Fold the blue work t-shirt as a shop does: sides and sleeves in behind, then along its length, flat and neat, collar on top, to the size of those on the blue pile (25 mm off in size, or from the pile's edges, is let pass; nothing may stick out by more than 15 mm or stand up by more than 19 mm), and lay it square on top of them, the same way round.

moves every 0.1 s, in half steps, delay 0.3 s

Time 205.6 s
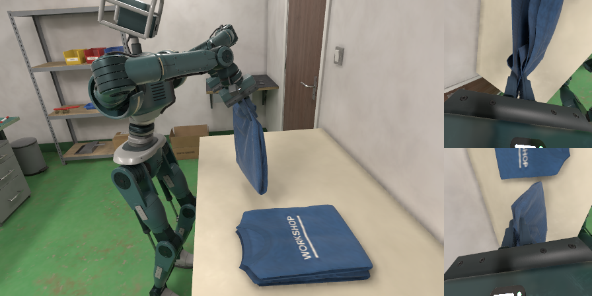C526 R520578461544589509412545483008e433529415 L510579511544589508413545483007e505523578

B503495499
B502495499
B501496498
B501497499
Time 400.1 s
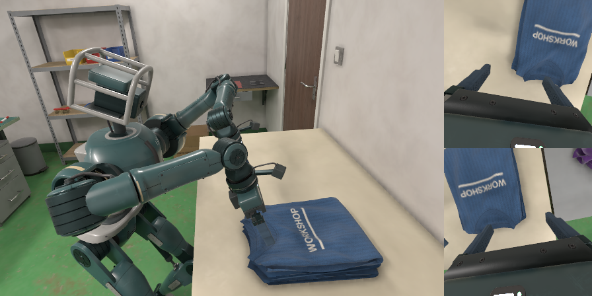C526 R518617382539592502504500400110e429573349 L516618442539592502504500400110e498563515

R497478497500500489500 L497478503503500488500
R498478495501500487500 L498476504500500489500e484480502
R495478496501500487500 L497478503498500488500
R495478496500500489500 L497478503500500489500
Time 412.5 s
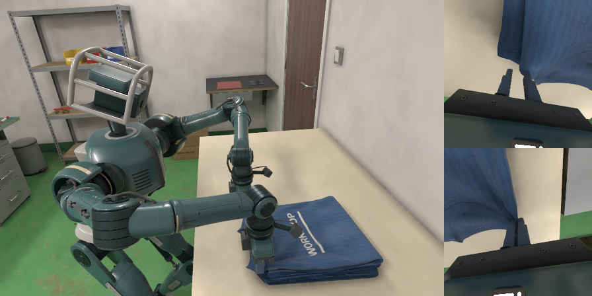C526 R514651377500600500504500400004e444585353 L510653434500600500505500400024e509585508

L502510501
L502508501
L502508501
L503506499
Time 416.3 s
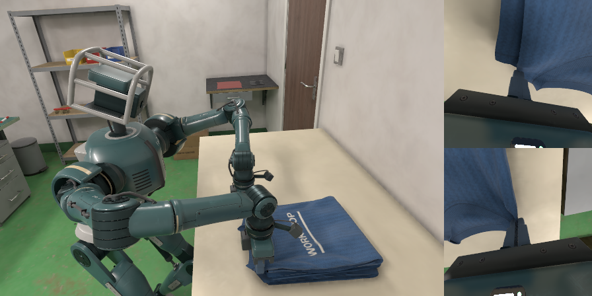C526 R514651377500600500504500400004e444585353 L511656435500600501504501400000e510586507

L497488497500500500515
L496490498
L496492498500500500509
L497494497
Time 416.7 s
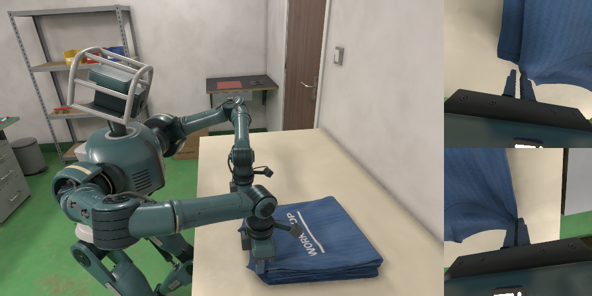C526 R514651377500600500504500400004e444585353 L511653434500600500504500400014e509584508

hold
L499500497
L500502500
L500506500
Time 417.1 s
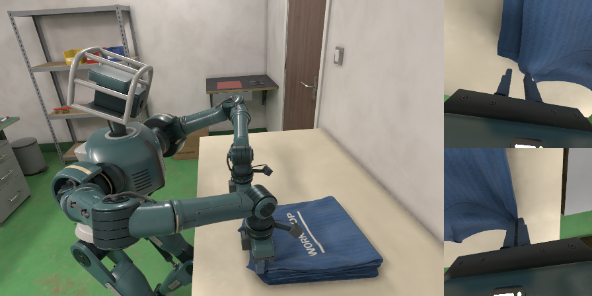C526 R514651377500600500504500400004e444585353 L510651434500600500504500400026e508583507

L500508500
L503510499
L503510499
L502510501
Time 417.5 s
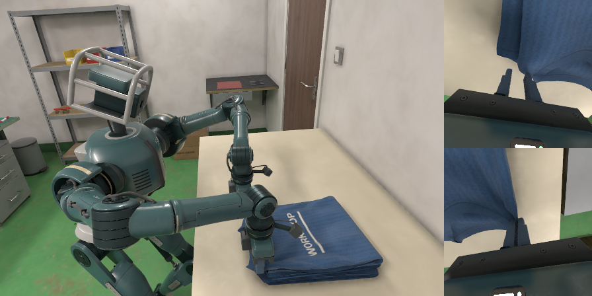C526 R514651377500600500504500400004e444585353 L510652434500600500504500400026e509583507

L502508501
L502508501
L503508499
L503510499
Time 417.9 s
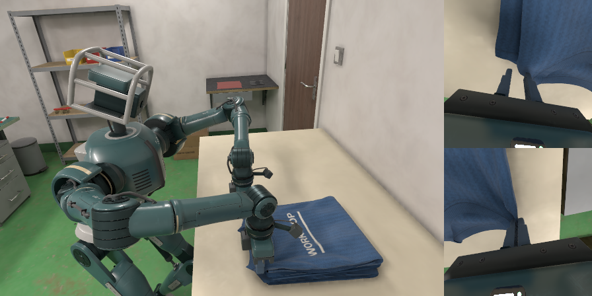C526 R514651377500600500504500400004e444585353 L510654434500600501504501400026e509584507

L503510499
L502508501
L502508501
hold
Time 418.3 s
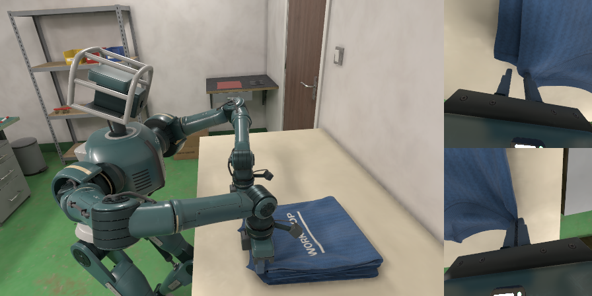C526 R514651377500600500504500400004e444585353 L511656434500600501504501400026e509586506

hold
hold
hold
hold
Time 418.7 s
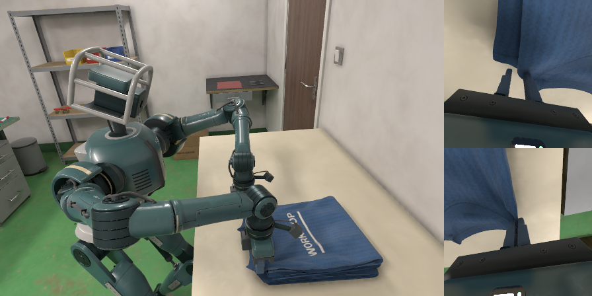C526 R514651377500600500504500400004e444585353 L511657434500600500504500400026e509586506

R499500502
R500500504 L500502500500500500495
R501500507
R501500509 L500502500500500500494
R501500509
R501500507 L500502500500500500496
R501500507
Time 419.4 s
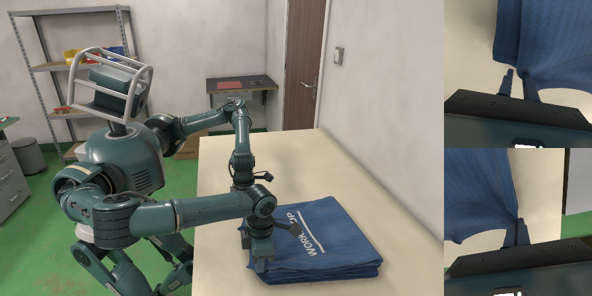C526 R514651378500600500504500400004e444585353 L511657434501600500504500400018e509586506

R501500507 L501502503500500500496
R501500507
R501500507 L500500500500500500497
R501502507 L500500500
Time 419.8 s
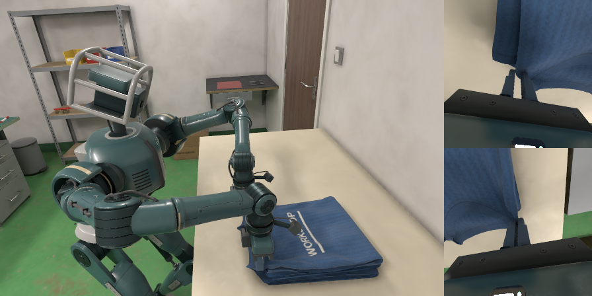C526 R514651380500600500504500400004e444585353 L511657433501600500504500400011e509586506

R501502507
L500502500500500500503
R501500503
L500502500502500501497
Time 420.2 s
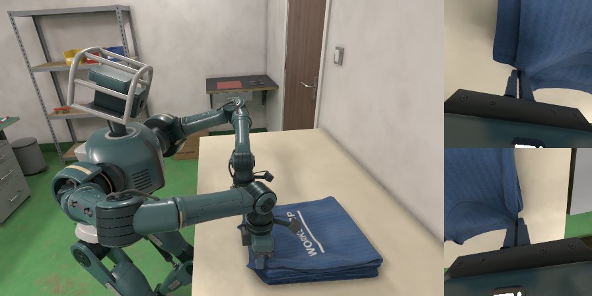C526 R514652381500600500504500400004e445585354 L511657434501600500504500400006e509586507

L500500500502500501497
hold
L500502500500500500504
L500502500498500499495
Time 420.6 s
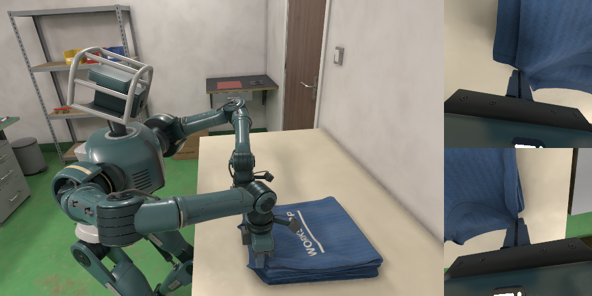C526 R515652382500600500504500400004e445585354 L511657434500600501504501400002e509586507

hold
hold
hold
hold
hold
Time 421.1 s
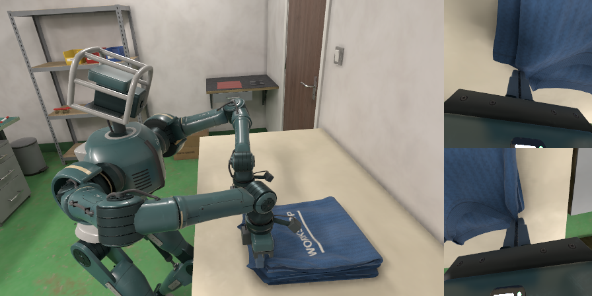C526 R515652382500600500504500400004e445585354 L511657434501600500504500400002e509586507

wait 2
L500496500
L499492502
L499488502
L498486504
L499486502
L499488502
L500490504
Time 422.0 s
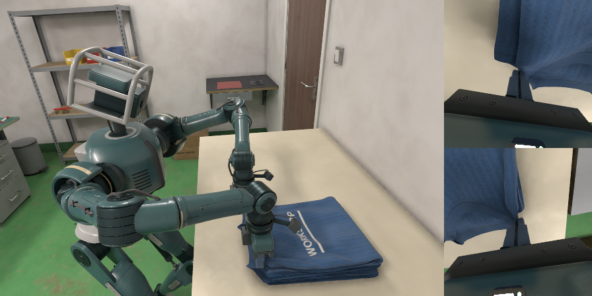C526 R515652382500600500504500400004e445585354 L511656434501600500504500400002e509586507

L500490504
R501500503 L502492505
L501496507
R502500505 L501500509
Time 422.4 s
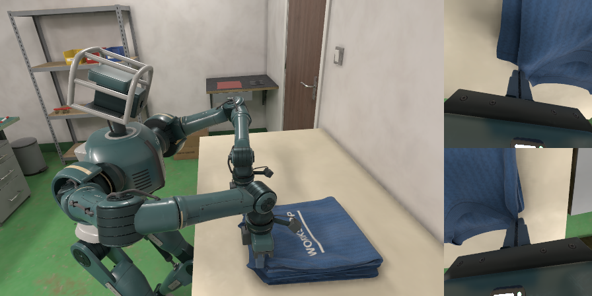C526 R515652382500600500504500400004e445585354 L511653435501600500504500400002e509584508

L503500508
R503500503 L503500508
R503500503 L503500508
R502500505 L503500508
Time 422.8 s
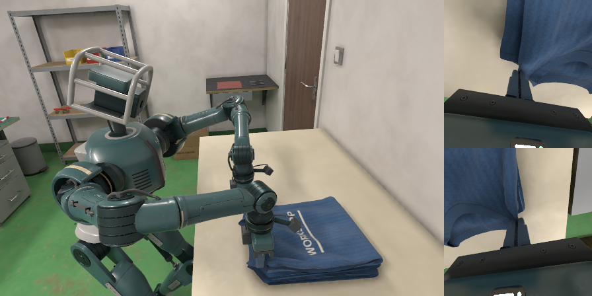C526 R515652382500600500504500400004e446585355 L511652436501600500504500400002e509584510

L503500508
R501500503 L502500510
R503500503 L502500510502500501500
R502500505 L502500510
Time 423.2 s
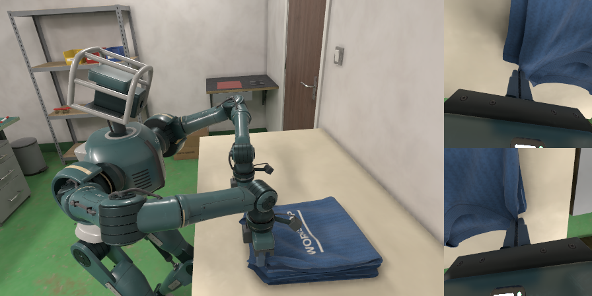C526 R515652383500600500504500400004e446585355 L512652438501600500504500400002e509584511

R503500503 L501500507
R503500503 L501500507
R503500503 L503500508
R500500504 L505500509
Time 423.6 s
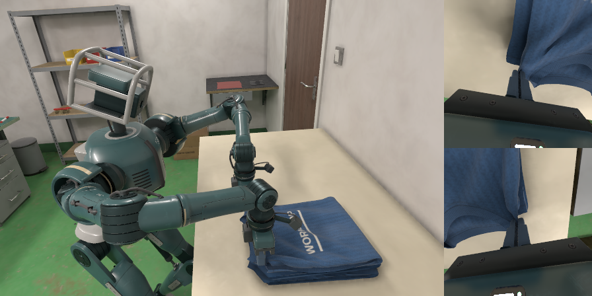C526 R516652384500600500504500400004e447585356 L512652439500600500504500400002e509584513

R500500504e500492504 L502500510
R502500505 L501500509
L501500507
R502500501 L502500505
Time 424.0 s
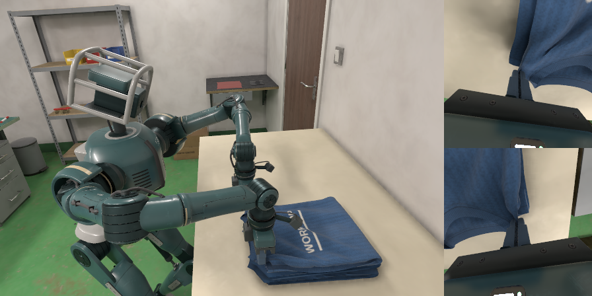C526 R516652385500600500504500400004e447585356 L513652441500600500504500400002e509584514

R500500500
hold
hold
hold
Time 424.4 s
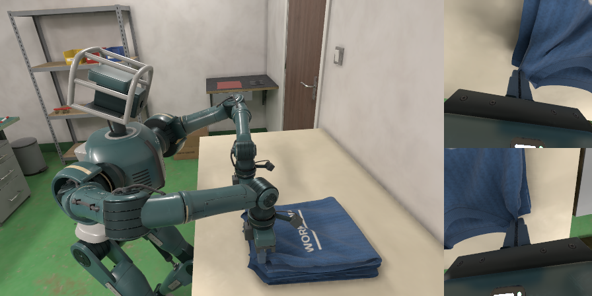C526 R516652385500600500504500400004e448584357 L513652443500600500504500400002e509584516

R500494500 L500494500
R501486503 L499486502
R500482504 L499482502
R500484504 L499484502
R500484504 L501484503
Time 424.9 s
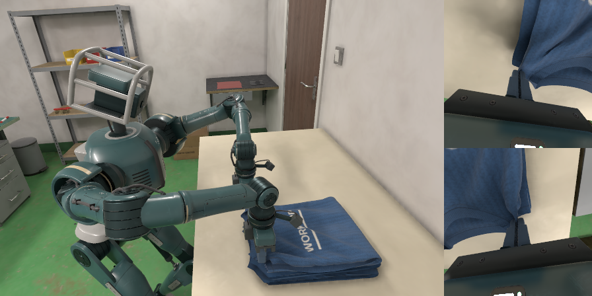C526 R516651385500600500504500400004e448584357 L513652443500600500504500400002e509584516

R501484503 L501484503e494486504
R500482504 L499484502
R500484504 L499484502
R501484503 L499484502
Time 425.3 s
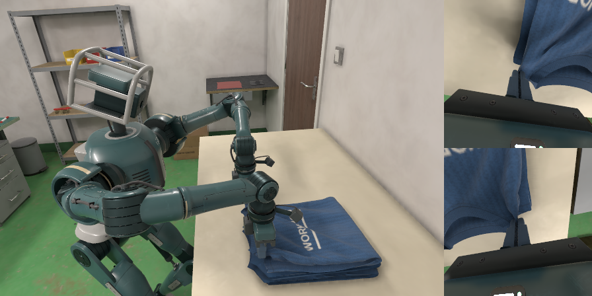C526 R516647386500600500504500400004e447583358 L513648443500600500504500400002e509583516

R501484503 L501484503
R499486502 L499486502
R498488504 L499488502
hold
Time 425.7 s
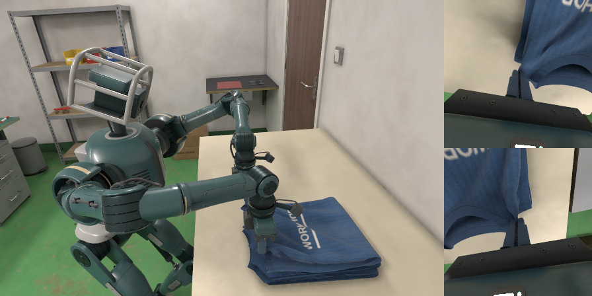C526 R517644387500600500504500400004e447582358 L513645443500600500504500400002e508580517

R499498502 L499498502
R499506502 L497504501
R498508499 L498508499
R499510497 L498512499
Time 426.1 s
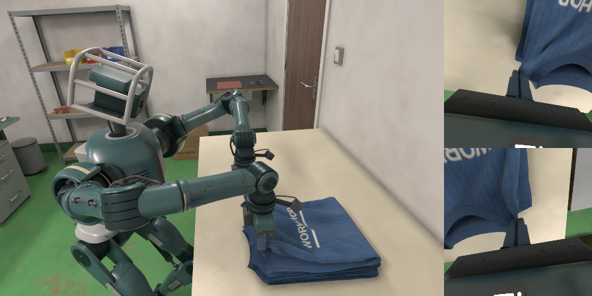C526 R516642388500600500504500400004e447581359 L513643444500600500504500400002e507580517

R499512497 L498512499
R498512499 L496512498
R496512498 L497512497
R497512497 L499512497
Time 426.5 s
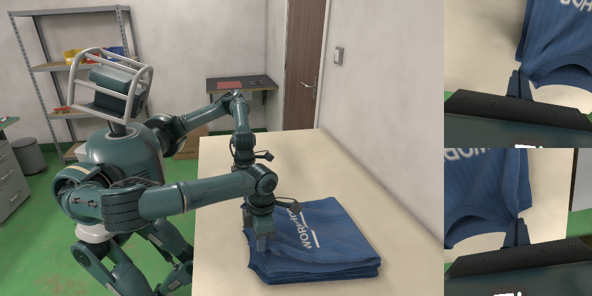C526 R516644387500600500504500400004e447581358 L513644444500600500504500400002e508580517

R497512497 L499510497
R499512497 L498510499
R499512497 L498512499
R499510497 L499512497
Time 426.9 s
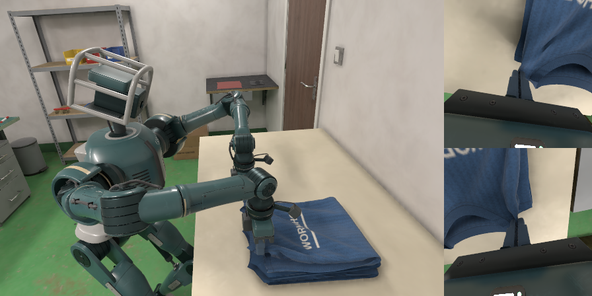C526 R516646387500600500504500400004e447582358 L512647443500600500504500400002e508581517

R499510497 L499512497
R499512497 L498510499
R499512497 L498512499
R496512498 L499512497
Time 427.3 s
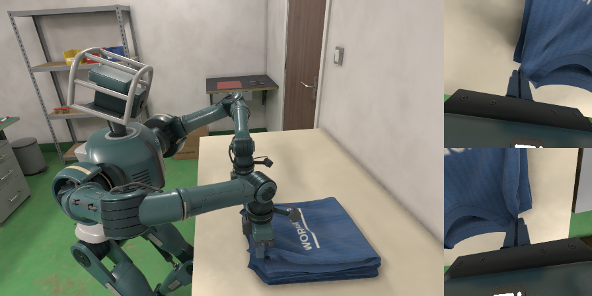C526 R515649387500600500504500400004e447583357 L512649443500600500504500400002e509582516

R496510498 L499510497
R498508499 L498506499
L500502500
hold
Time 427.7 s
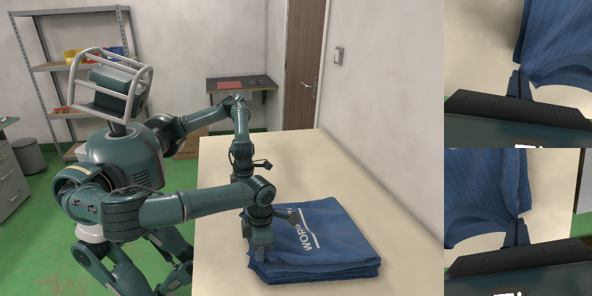C526 R515651386500600500504500400004e447584356 L512652442500600501504501400002e509583516

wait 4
R500500500500500500510 L500502500500500500510
R501502498500500500508
R501504498 L500504500
R499504497500500500506e497494501 L500504500500500500505
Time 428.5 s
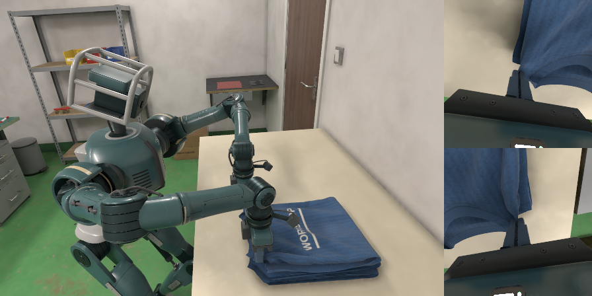C526 R515652386500600500504500400004e447585356 L512652442500600501504501400002e509584515

R499502497 L499504502
R500500496500500500507 L498502504500500500506
R500502496 L499502506
R499504493500500500505 L499502506500500500505
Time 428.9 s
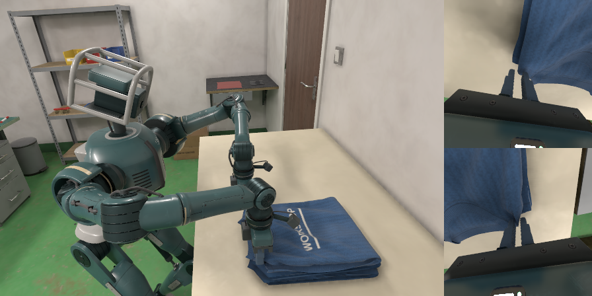C526 R515652386500600500504500400016e447585356 L512653442500600501504501400017e509584515

L498500506
R498502495 L498500504
hold
R501500498
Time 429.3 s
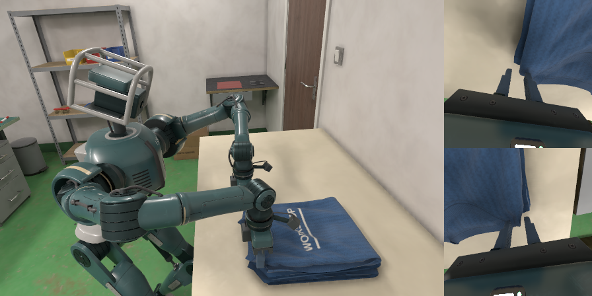C526 R515652385500600500504500400028e446584356 L512653443500600501504501400028e509584516

hold
hold
hold
hold
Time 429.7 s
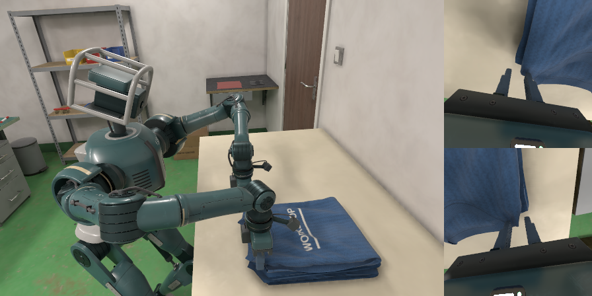C526 R515653384500600500504500400028e446585355 L511653444500600501504501400028e509584517

R494496498 L495496502
R491492496 L490492502
R486488496 L486488503
R486486496 L486488503
R488486497 L488486503
R489484495500500500503 L488484502500500500503
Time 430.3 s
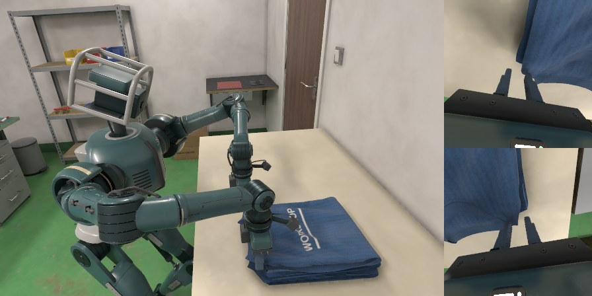C526 R514652384500600500504500400028e445584355 L510652444500600501504501400028e509584517

R490482498499500497500 L491482501499500497500
R490478498500500496505 L491478501500500496500e493480501
R493474497500500496500 L493474501500500496500e491476501
R493472497502500496500 L494472499502500496504
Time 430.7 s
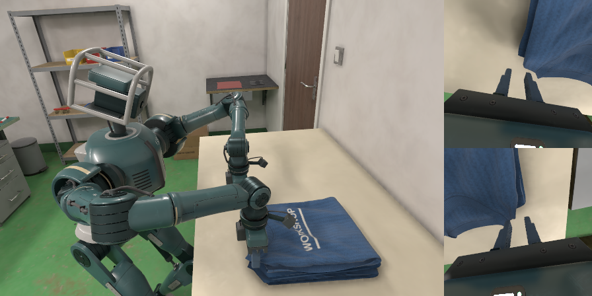C526 R511649383500600500504500400028e443583353 L508649444500600500504500400031e508582518

R494472498502500496500 L494472498502500496500
R496468498501500494511 L496470498501500494509
R499466497499500491500 L498468499499500491500
R501464498500500489512 L503466499499500491510
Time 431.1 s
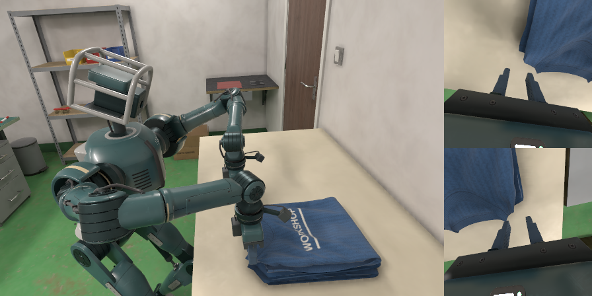C526 R509643382504600500504500400033e439580351 L506644445504600501504500400035e506577518

R503464497500500489500 L505464498500500489500
R505462498500500489510 L507462499500500489510
R507460499500500489500 L506462501501500487500
R507460499500500489510 L507462499501500487510
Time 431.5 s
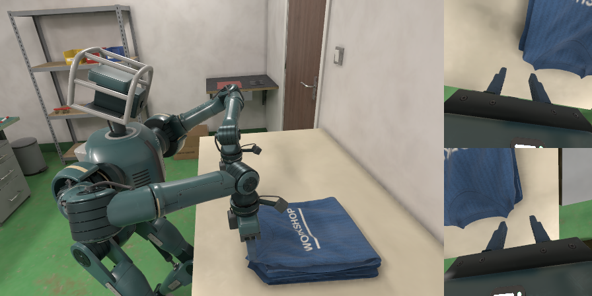C526 R509637382509600500504500400053e436578350 L506638444509600500504500400053e505574518

R506462496500500489500e483484499 L507462499501500487500
R506462496501500487510e483482499 L507462499500500489511
R505462498501500487500 L507460499500500489500
R506460501500500489511 L505460498500500489511
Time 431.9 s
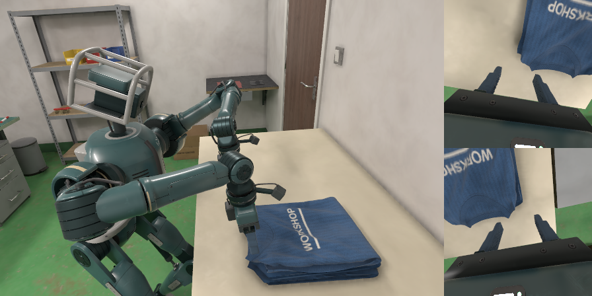C526 R510629382517599501504500400071e433575349 L507630444517599501504500400071e503570518

R507462499500500489500 L505462498500500489500
R507460499500500489511 L506462501501498487510e481474498
R506462496500500489500 L506460501501498487500
R505460498500500489510 L507460499500500489510
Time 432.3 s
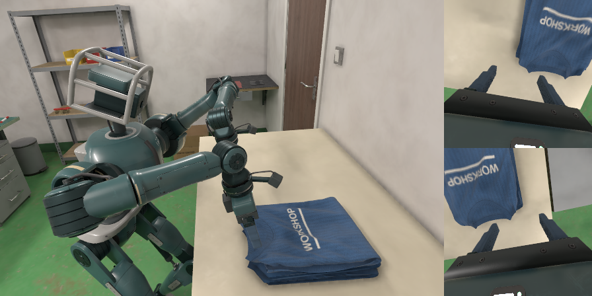C526 R511621381525597501504500400090e429572349 L509621444525597501504500400091e500566517

R505460498501500487500 L507462499500500489500
R505462498500500489500 L507464499500500489500
R503476497501500494500 L503476499
hold
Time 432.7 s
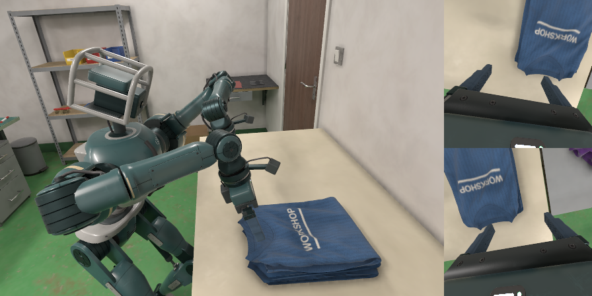C526 R513613381533595501504500400110e427571349 L510613444533594502505500400109e497561517

hold
hold
L523510501500500500491
L549520502500500504483
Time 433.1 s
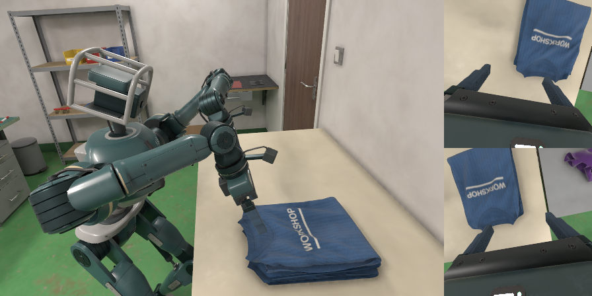C526 R513607380537593502504500400110e425570348 L511608443537593502505500400110e495559517

L564526503499500506500
L562526503499500506483
L560524502500500504500
L560524502500500504491e514520497
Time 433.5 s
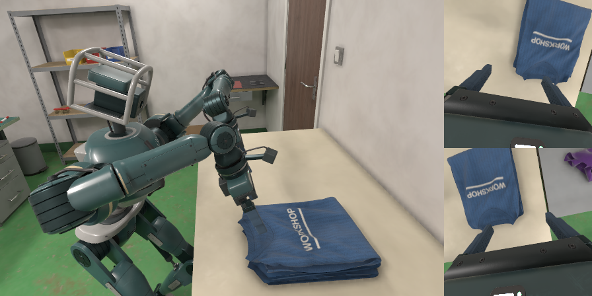C526 R513607380537593502504500400110e425570348 L515610444536593502505500400101e497561517

L562526503500500504500e512520497
L562526503499500506491e513522495
L562524503499500506500
L560524502498500506491
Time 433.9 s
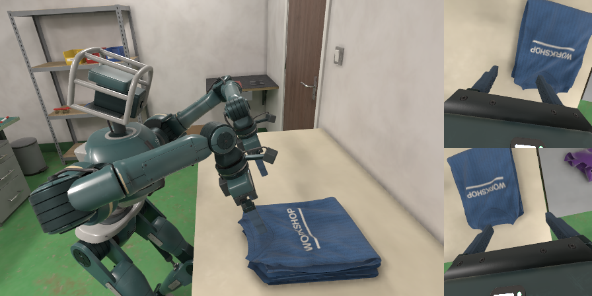C526 R513607380537593502504500400110e425570348 L528616445532595502505501400076e501566517

L561524500498500504500
L560524502500500504491
L558526501500502504500
L554526501500502504497
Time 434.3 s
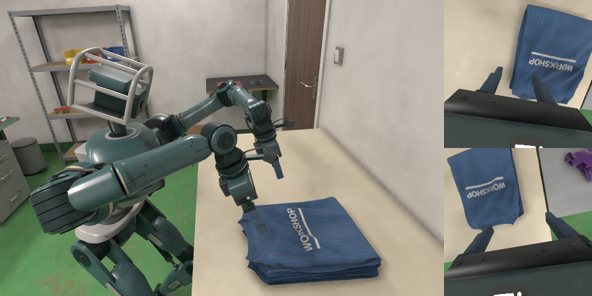C526 R513607380537593502504500400110e425570348 L541621445528596502505500400059e504571516

L549528502500500504500
L543530501498500504497
L535532500498500504500
L532532501498500504500
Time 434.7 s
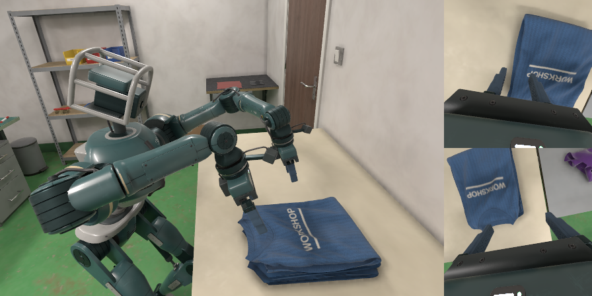C526 R513607380537593502504500400110e425570348 L554627446525597501504500400047e506577512

L532532501
L532532501501500503495
L531532498500500504500
L531534498500500504497
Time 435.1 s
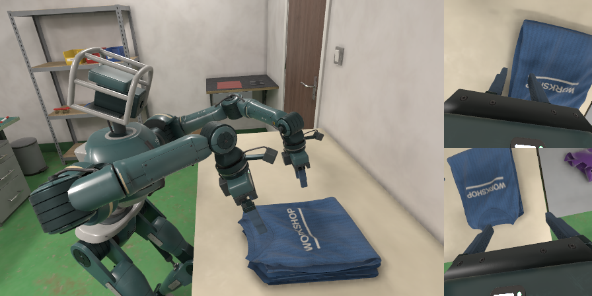C526 R513607380537593502504500400110e425570348 L561633447522598501504500400044e508582508

L532532501498500504500
L530530500
L518520499499500502500
hold
